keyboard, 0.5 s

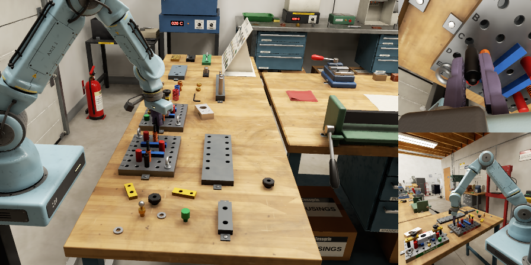R -144 522 1119, 7 99 7, 74 0 -67, 15. Base. Camera 600, 1 45 89, 100 -2 0

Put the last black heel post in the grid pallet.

> a3 f12 s1 x5
